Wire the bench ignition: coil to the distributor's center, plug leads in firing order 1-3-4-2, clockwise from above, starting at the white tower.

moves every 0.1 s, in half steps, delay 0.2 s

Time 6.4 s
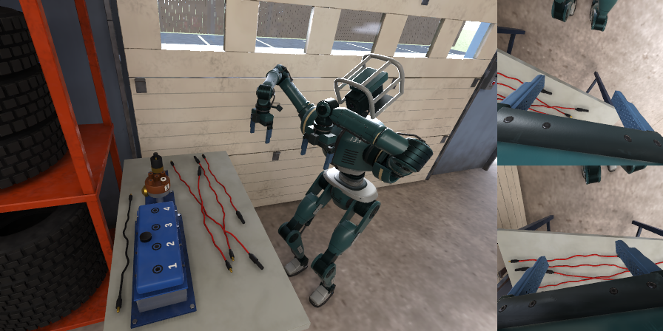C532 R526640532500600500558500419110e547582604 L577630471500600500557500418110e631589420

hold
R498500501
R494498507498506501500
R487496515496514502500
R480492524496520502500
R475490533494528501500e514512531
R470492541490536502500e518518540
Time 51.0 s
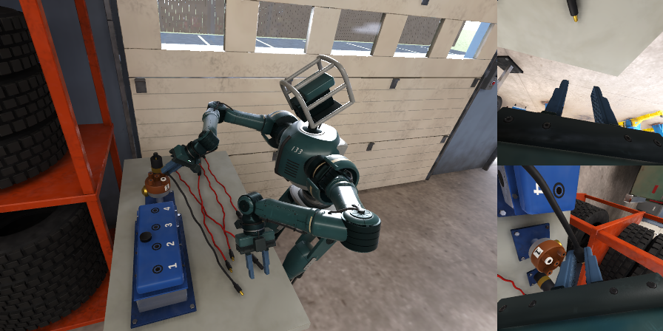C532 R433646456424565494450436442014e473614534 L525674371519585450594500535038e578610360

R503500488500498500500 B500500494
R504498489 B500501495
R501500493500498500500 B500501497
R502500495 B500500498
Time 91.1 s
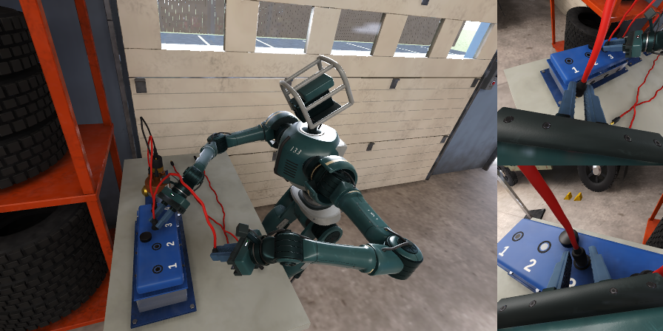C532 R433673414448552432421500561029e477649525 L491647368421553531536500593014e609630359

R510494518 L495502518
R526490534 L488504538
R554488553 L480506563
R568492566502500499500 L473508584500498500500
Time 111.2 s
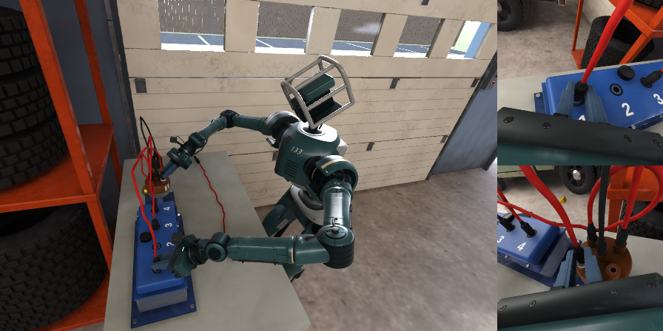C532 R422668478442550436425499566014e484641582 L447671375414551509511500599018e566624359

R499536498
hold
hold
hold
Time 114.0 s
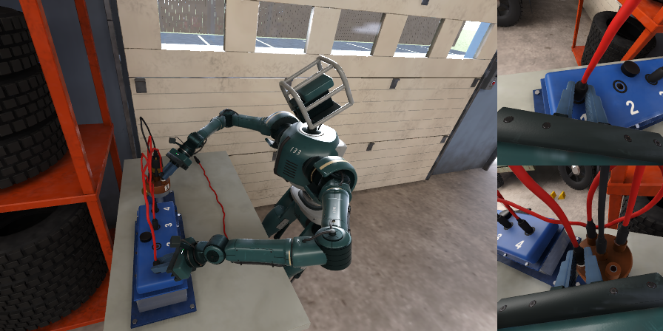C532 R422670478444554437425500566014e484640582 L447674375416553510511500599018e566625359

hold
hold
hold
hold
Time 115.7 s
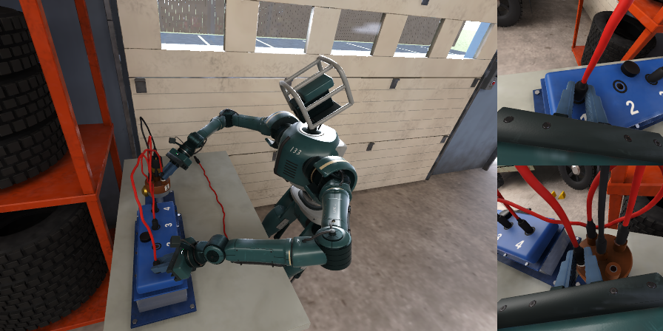C532 R422669478444554437425500566016e484640582 L447673375416553510511500599019e566625359

hold
hold
R506500504 L505500498
R512496512 L513498499
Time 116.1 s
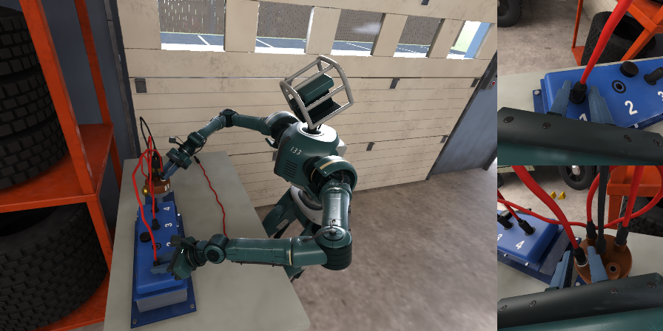C532 R422669479444554437425500566024e484639582 L447673375416553510511500599029e566625359

R522492525 L528494499
R536490537 L542492497
R548492540504496500500 L548492499498504496500
R554494538511492500513 L549494502494506492505
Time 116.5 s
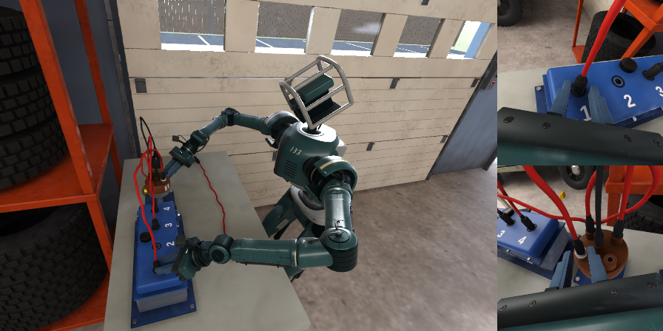C532 R426668483444554437425500566024e486639585 L451672374416553510511500599029e569625359

R553498536519490498500 L551500506489510485500
R554504538527486497500 L552500508484514479500
R542510547530482498500 L551502512481516476500
R529514557531480497500 L549504518481516476500
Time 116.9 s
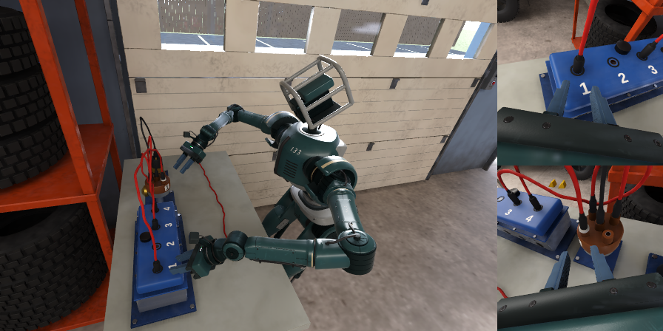C532 R438667491448561440421494561037e492637594 L463672375421561511517505598034e579625357

R518516562531482495500 L545508524482516475500e507484501
R511518565531482495500 L541512530482516475500
R507520567531482495500e520486520 L537514534481516478500
R505520566531482497500 L535516535481516478500
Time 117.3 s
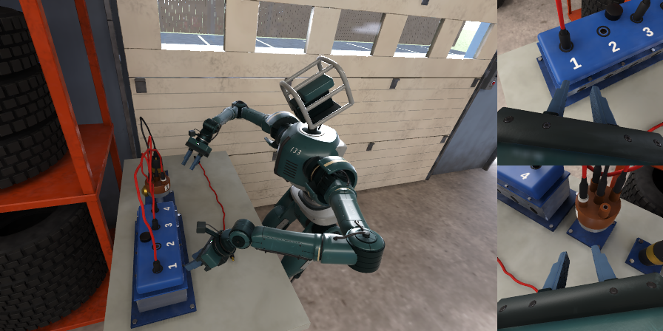C532 R444670504458575449413483547037e498633600 L474673379435576509531515594034e583622357

R503518566530482498500 L534516538482516475500
R499520568530482498500 L532516538482516475500
R497518569531484497500 L529516537482516475500
R498518566531484495500 L528518538482516475500
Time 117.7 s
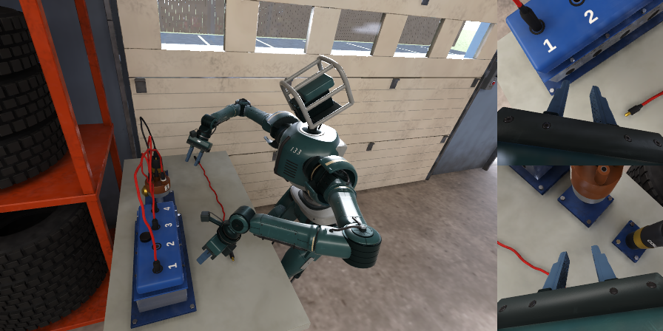C532 R445675519466586463407476529037e502631603 L482676387451587505546521586034e580619357

R497520567531482495500 L528518540481516476500
R497520569531482497500 L528518538481516476500
R497518569531482497500 L526518539483516477500
R497518567530482498500 L525518537483516477500e449476523
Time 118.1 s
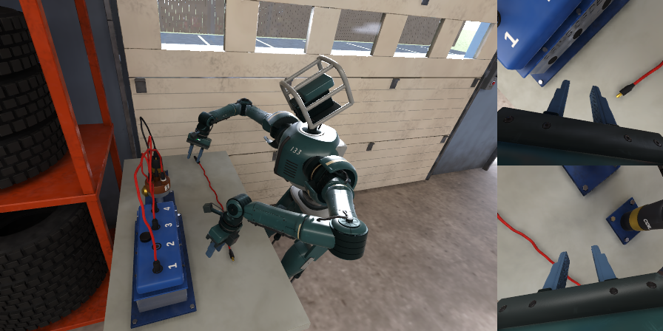C532 R445679534473594480404474510037e505631605 L488680396468595496560524576034e571615359

R497520567530484498500 L527518536481516476500
R495520568531484497500 L525516537481516476500
R495520568531482497500 L525520537482516475500
R494520566531482497500 L524522535481516476500
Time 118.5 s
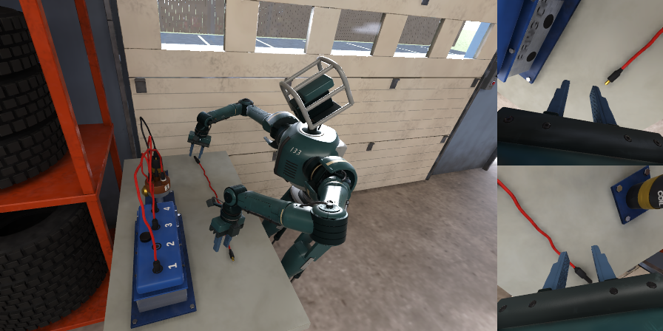C532 R444683549476597499403476492037e507631607 L494684404484598485573522564034e560611364

R496520565531482497500 L523522533481516478500
R496524565530484498500e504498505 L523526533483516477500
R497530563530484498500e504498505 L520532526482516475500
R494534557530482498500 L514536518481516476500
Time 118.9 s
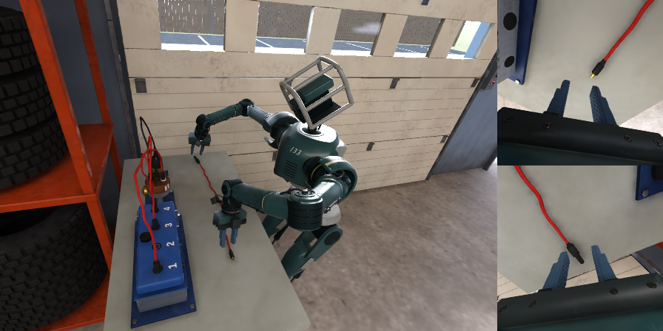C532 R443688564477596519405483473037e508632607 L500689412499596472584516552034e547608372

R495538539530482498500 L510538509481516478500
R497542519529482496500 L506536499483516477500
R499534507527486497500 L505528496485514480500
R499522503519490498500 L503516497487510486500
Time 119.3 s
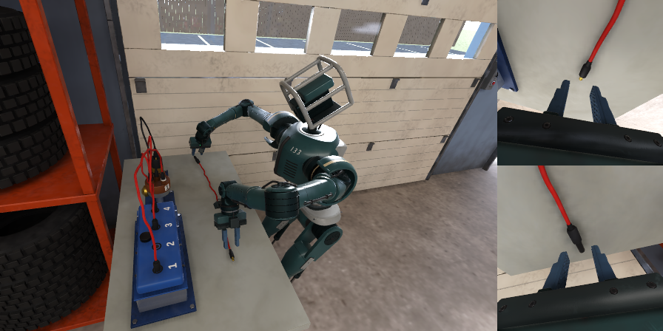C532 R442696575475590537410493457037e508633608 L503697415512590458592506539034e534611382

R501510502511494500500 L501506497494506492500
L499502498498502496500
hold
hold
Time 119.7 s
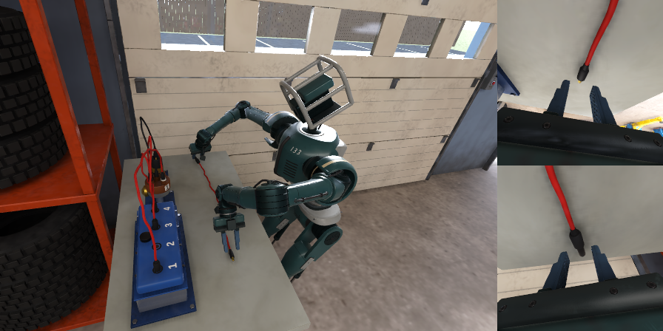C532 R442700576474585546413500451037e504634605 L503700414518585450594499533034e528614387

R502514499 L501512502498502501500
R503526497 L503526501499504503500
R501532497 L503532501
R502532499 L500530500
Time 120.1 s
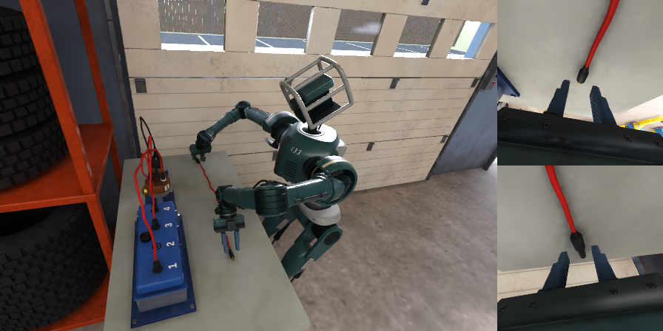C532 R442702576474585546413500451037e504635605 L503702414517584449595500532034e527614388

R502524499 L500522500
R500514500 L500514500
L500506500
hold
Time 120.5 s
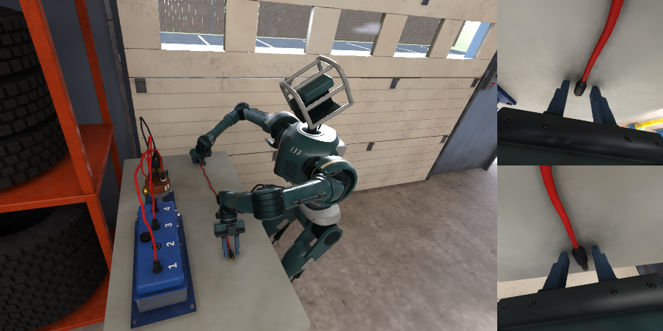C532 R442708575474585546413500451037e503636604 L504708414516585449595500531034e526618388

R500506500499500498462 L500504500500500500466
hold
R500504500
hold
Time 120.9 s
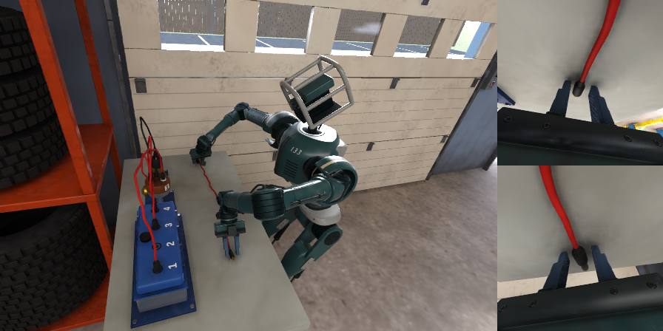C532 R442708575474585546413500451033e503636603 L504708415517585449595500531025e526619388

hold
hold
hold
hold
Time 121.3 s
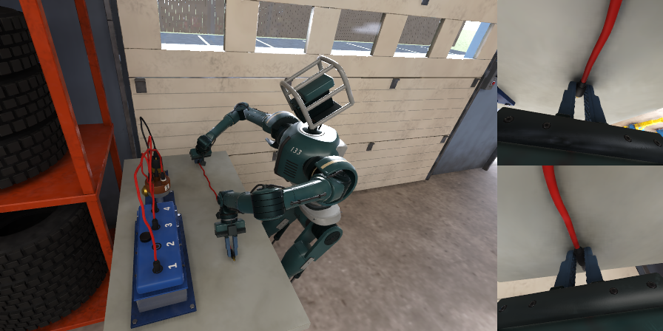C532 R442708575474585546413500451014e503636603 L504708415517585449595500531015e526619388

hold
R500490500493502499500 L493494499505498507500
R501470497485508500500 L492484501512494512500
R500434496477512502500 L497464503519490518500e539468463
R499408494472514501500 L499446507523486523500
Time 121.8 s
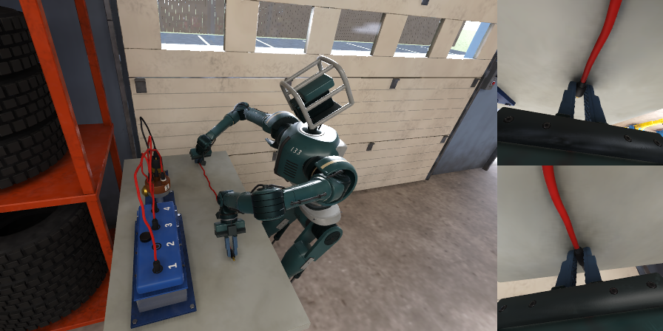C532 R443707575475586544413499451012e504636604 L503708415515586451595501532015e526618387

R501398493468516501500 L497438508526484524500
R501396493467518499500 L494440507525486522500
R500396489469518498500 L494440507525486522500
R501398482470516500500 L494438507526484524500
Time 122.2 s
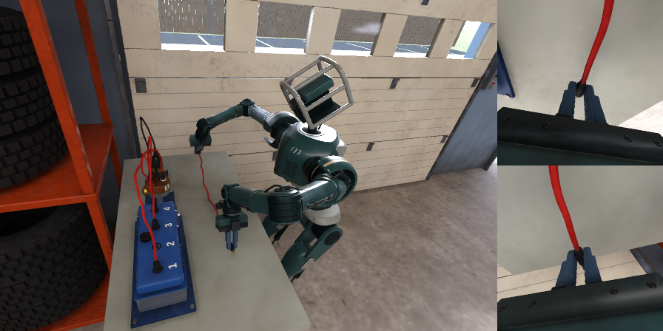C532 R443689574477593528408489462012e511632609 L503697416505594467590510542015e537611378

R507404466468516501500 L496438506526486524500
R510410448467516499500 L496438506526486524500
R512424427469516498500 L493438505526484524500e570494469
R514440413470518500500 L493438503526486524500e568496475
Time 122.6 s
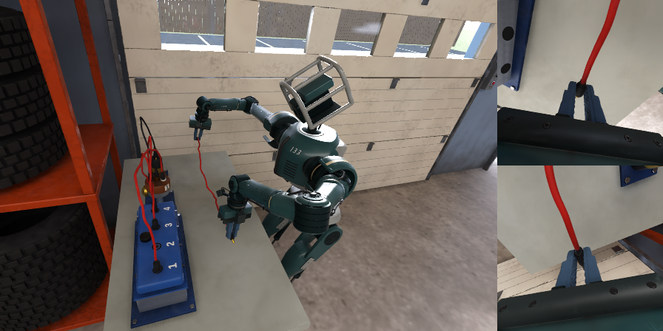C532 R444667569479598506404481478012e513629610 L502683417490598486583516554015e552608368

R517454401468516501500 L496438500526486524500
R520464395466516502500e484488488 L496436495524486524500
R519474393467516499500e484488489 L496438491524486524500
R520482391467516499500 L496438486526486524500
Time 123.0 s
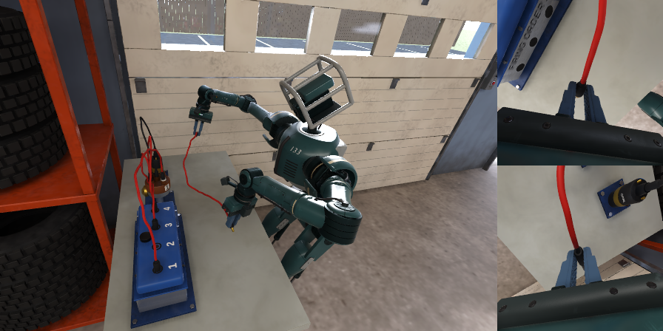C532 R447652550479597485403478496012e508627608 L500669418472596503572519567015e568608362

R520490391468516501500 L499440478526486524500
R520494391466516502500 L501442471526484524500
R520494391466516502500 L501448467525484522500
R518496392468516501500 L502454460524486524500
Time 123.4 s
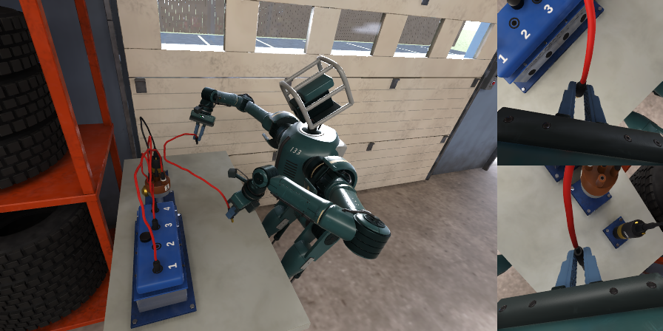C532 R451648526475590465403479514012e504625604 L500655415454587517561517578015e584613358

R515498391467516499500 L502462451524486524500
R515498391465516500500e466500467 L505468446526486524500
R513500391466516502500e463496461 L506474443526486524500
R512500392466518502500 L506478443523486523500
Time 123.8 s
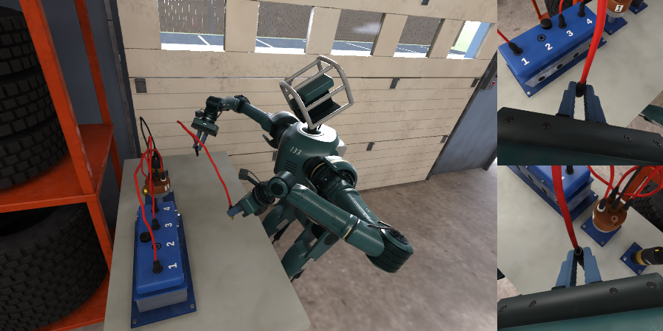C532 R455647502469579447406484531012e497625598 L500645406437573526549511587015e600623358

R510502393468518501500 L507484442519488518500
R507504392468516501500 L508488440515492513500
R507506392475512502500 L510488439508496508500
R506508395481510502500e452514412 L510490439
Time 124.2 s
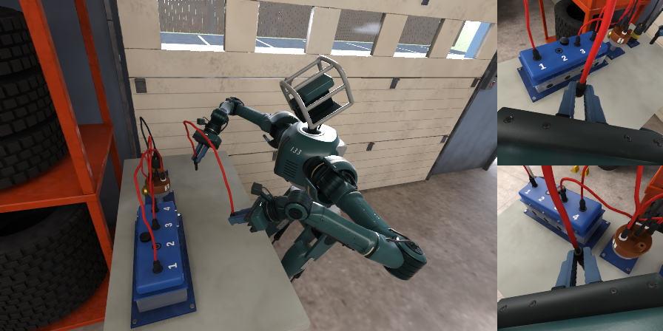C532 R458647478461564434411494546012e487626587 L502639393423557531538502592014e614633361

R502512396 L510494439
R500514395496502502500 L512494438
R500518395 L512494438
R499520398e481510397 L510496439
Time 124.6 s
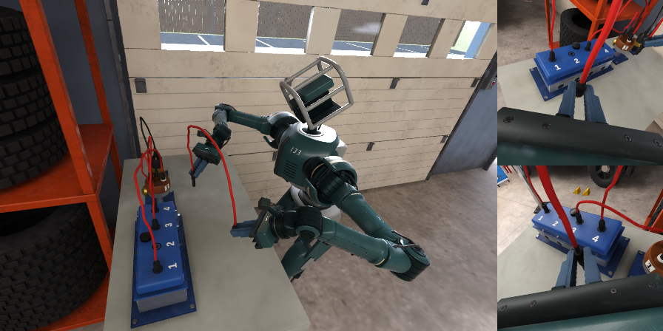C532 R459649454456554428415500552012e477629567 L504637379421553531537500593014e618636363

R495522399e491506399 L510498439e496506500
R494522398e499512398 L512498438
R494522398e506512399 L512498438
R493522400e513510400 L511502441
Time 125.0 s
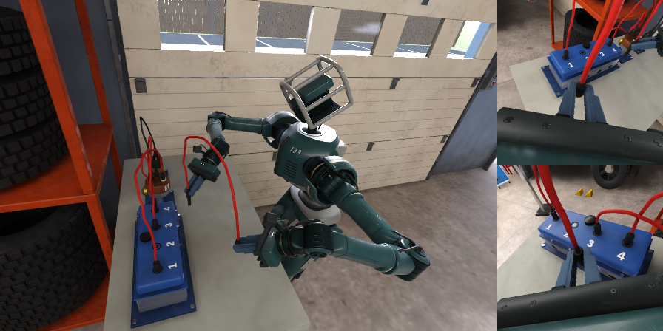C532 R459653430456553428415501553012e472631544 L506636365421553531537500593014e618637363

R493520409e518510411 L509502446
R494516422e520506426 L508500453
R495512448 L507500466
R495508469 L505500481
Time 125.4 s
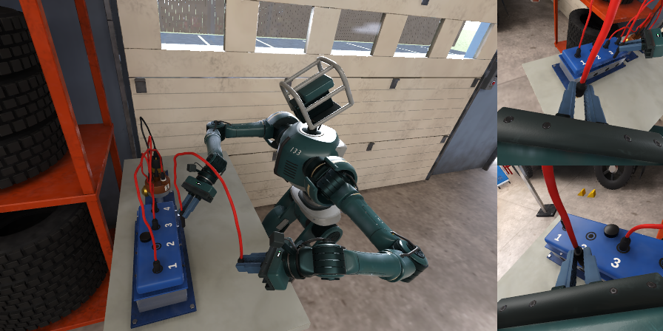C532 R459658408456553428415501553012e475633522 L509636352421553531537500593014e617636362

R496504486 L501498493
hold
hold
hold
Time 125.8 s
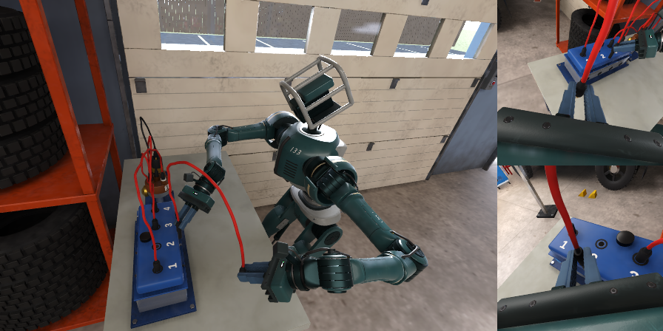C532 R458659400455553428415500553012e478634514 L510636346421553531537500593014e616635362

hold
hold
hold
hold
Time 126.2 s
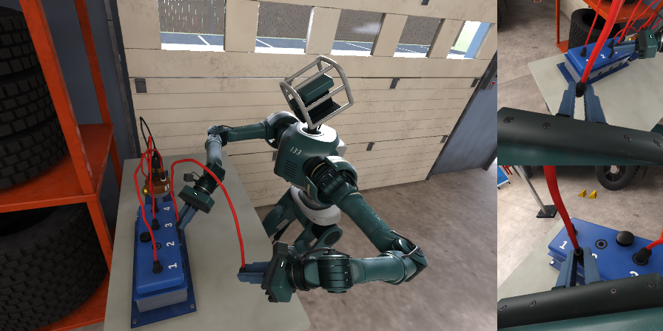C532 R458660400455553428415500553012e478634514 L510636347421553531537500593014e616635362

hold
hold
R468498486
R437498471
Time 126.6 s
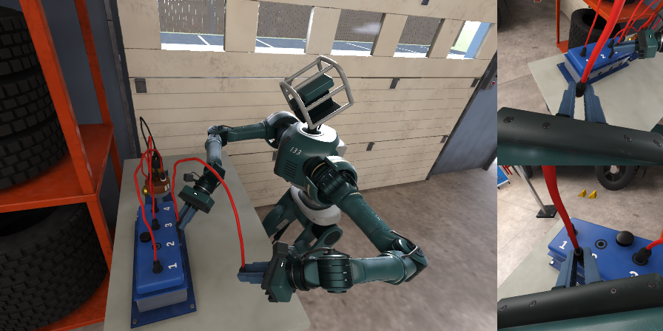C532 R458660400455553428415500553012e478634514 L510636347421553531537500593014e616635362

R428502470
R436506478
R454510485
R473516492
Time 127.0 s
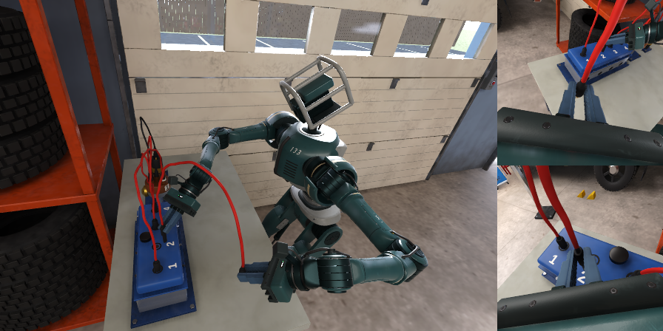C532 R445660395456553428415500553012e480634509 L510636346421553531537500593014e616635362

R488518497
R497518499
R502524499
R500528500
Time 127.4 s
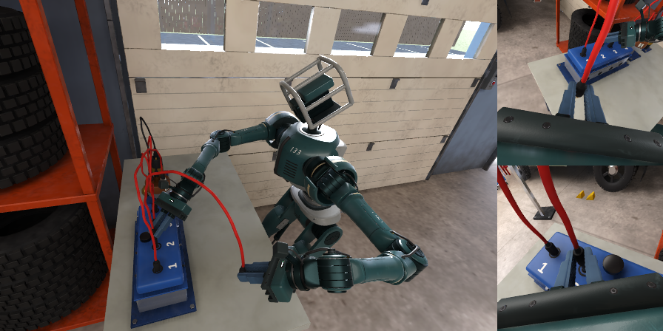C532 R440663393455553428415500553015e481636506 L510636347421553531537500593014e616635362

R500526500
hold
hold
hold
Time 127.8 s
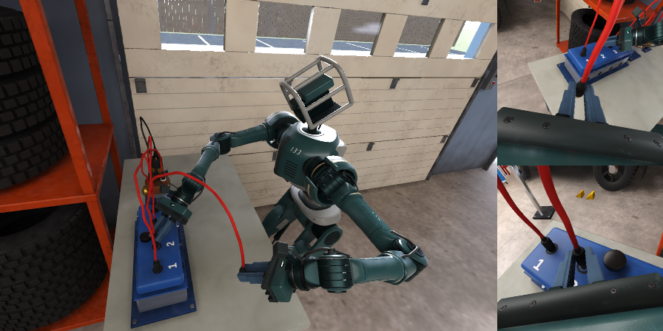C532 R440667393455553428415500553018e482638506 L510636347421553531537500593014e616635362

hold
hold
R498518501
R498536501
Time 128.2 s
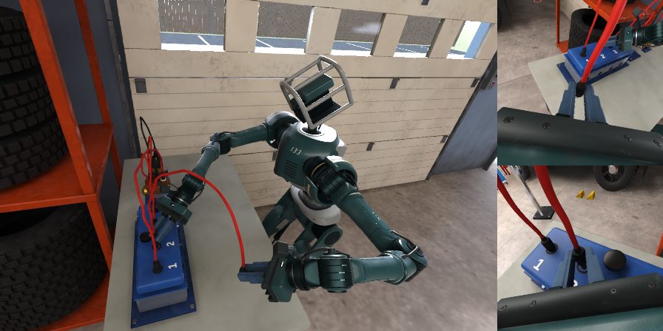C532 R440667393455553428415500553018e482638506 L510636347421553531537500593014e616635362

R498544501
R498548501
R497550499
R498538501
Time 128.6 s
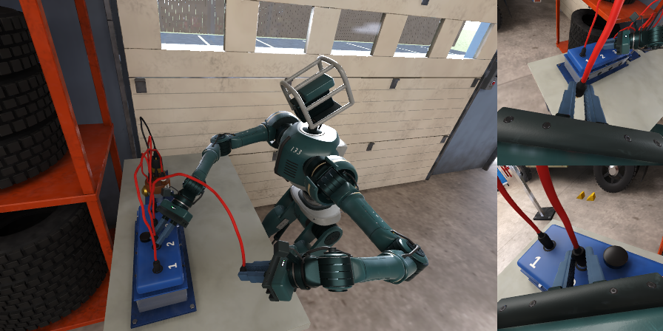C532 R441672393455551427415500552018e482641506 L510635347421553531537501593014e616635362

R498536501
hold
hold
hold
